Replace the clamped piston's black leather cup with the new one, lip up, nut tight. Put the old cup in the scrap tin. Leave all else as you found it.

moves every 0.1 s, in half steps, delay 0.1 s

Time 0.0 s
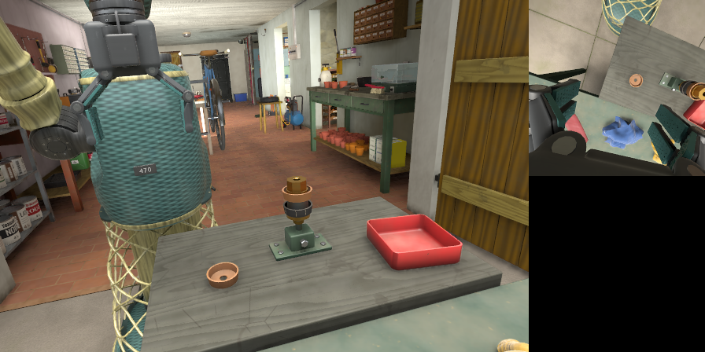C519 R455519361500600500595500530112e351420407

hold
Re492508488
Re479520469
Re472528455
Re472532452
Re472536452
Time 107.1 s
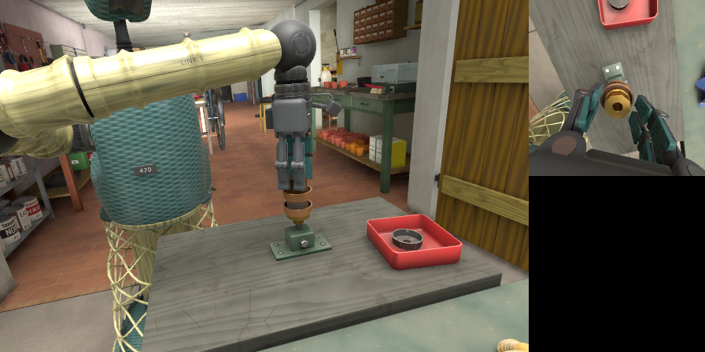C519 R512549393500600500467500406054e398507357

R502498501500502500460
R502500501500502500460
R500500500500500500464
hold
R500500500500526500500
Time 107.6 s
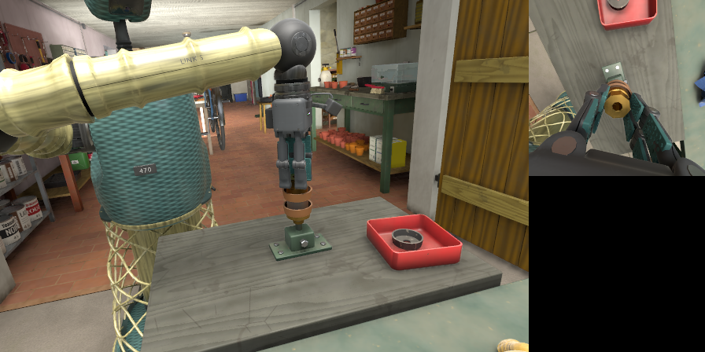C519 R512549393500600500467500406036e398507358

R500500500500568500500e499490502
R500500500500594500500
R500500500500600500500e497482503
R500500500500600500500e496486502
R500500500498602499500e495478503
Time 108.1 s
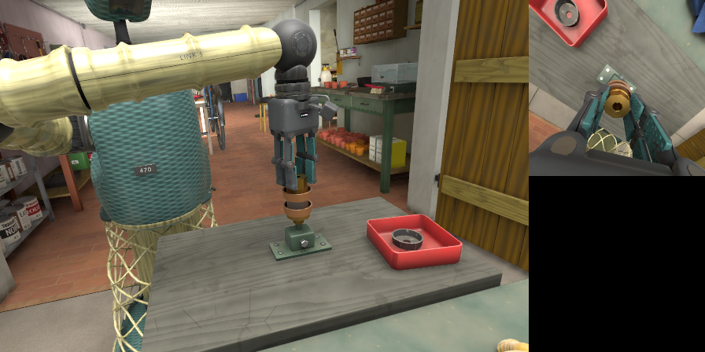C519 R512549393500600500413500450036e398503358

R500500500498606499500e492474503
R500500500498606499500e493474505
R498500499498606499500e495472506
R498500499498606499500e495470506
R497500500498606499500e493468508
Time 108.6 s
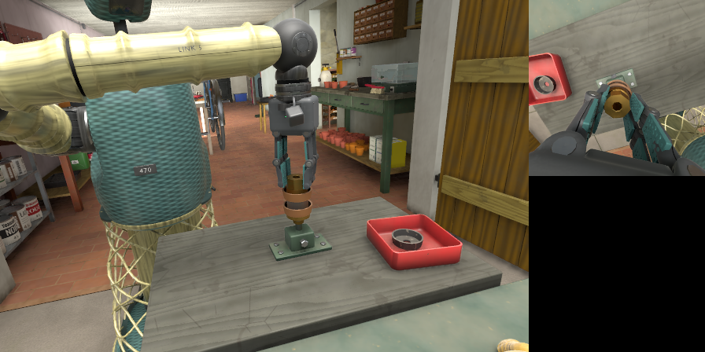C519 R512549393500600500411500545036e397497359

R497500500498606499500e495466509
R497500500497606500500e497466510
R497500500497604500500e495462512
R497500500497606500500e497462513
R496500502497606500500e498462514
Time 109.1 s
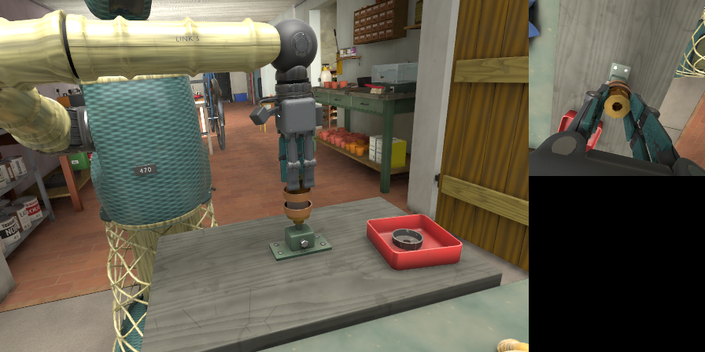C519 R513549393500600501489499599036e396488362

R497500503497606500500e498460517
R497500503499604502500
R497500503499604502500e502456520
R497500503499606502500e502458520
R497500503499606502500e503456524
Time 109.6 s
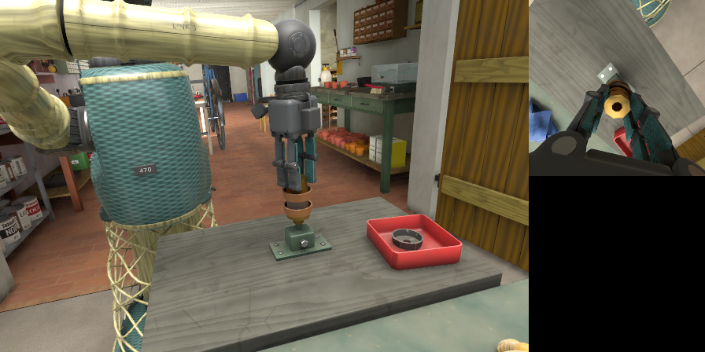C519 R512549393501600500577499563036e395478366

R499500504499606502500e505454528
R499500504502608501500e505452531
R499500504502610501500e507450535
R499500504499610502500e508450536
R500500506499610502500
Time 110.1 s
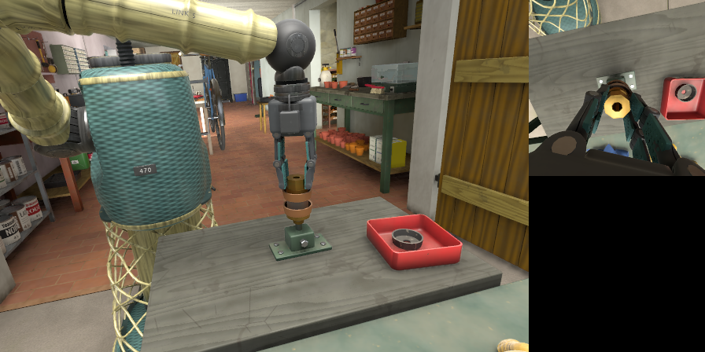C519 R512549392501600500594499467036e396465373

R500500506500612500500e510448543
R502500504500594500500
R502500504500556500500e510464535
R502500504500524500500
R502500504500508500500
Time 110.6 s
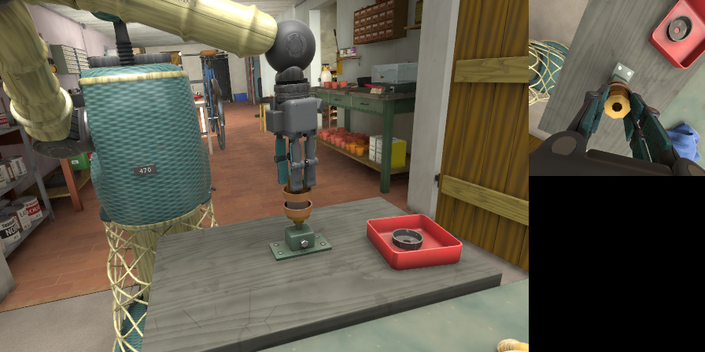C519 R512550393500600500544500410035e398453383

hold
hold
R502500504500498500518
hold
hold
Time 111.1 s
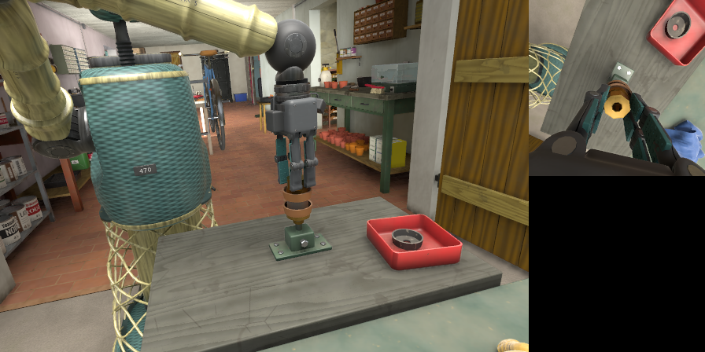C519 R512550393500600500542500409039e398452384

hold
R500500500500478500500
R500500500500436500500
R500500500500402500500e490544460
R498500499502390501500e489556451
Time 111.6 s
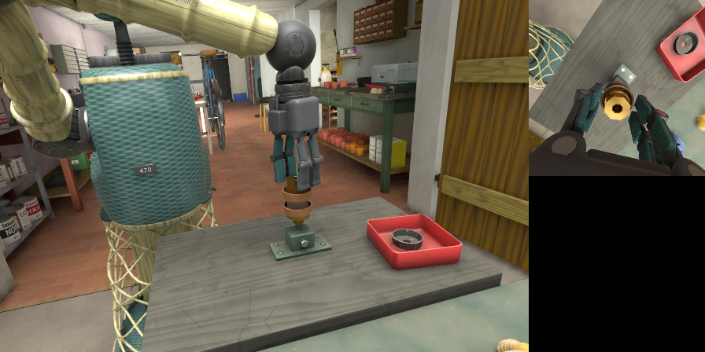C519 R512549393500600500569500427054e398454383

R498500499502390501500e492554457
R500500500500390500500e494550464
R502500501500390500500e496550468
R500500500500392500500e498550469
R498502499500394500500e498546472
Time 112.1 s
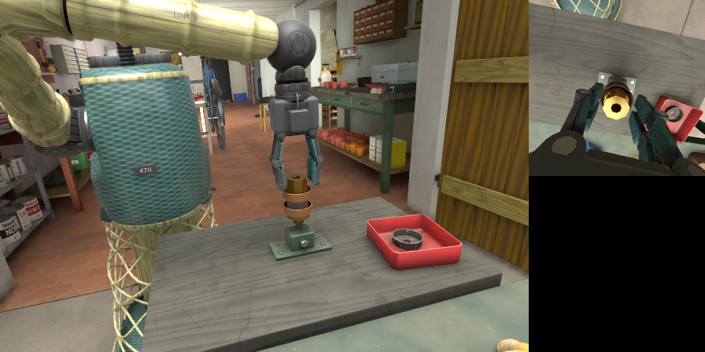C519 R512549393500600500597500523054e396468371

R500502500500396500500e500544476
R500500503500396500500e501542480
R500500500499394502500e502540483
R498500499499394502500e502538483
R500500500500396500500e502538483
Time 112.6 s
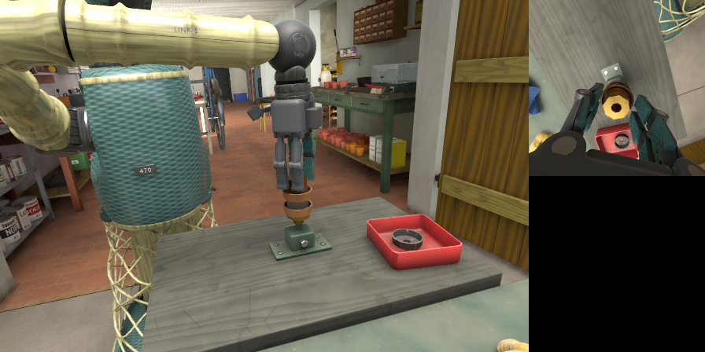C519 R512549393500600500534500594054e395480365

R500500500500394500500e502536486
R500502500500394500500e503536487
R502500501502396501500e503534490
R500500500499396502500e505532491
R499500502500394500500e505532491
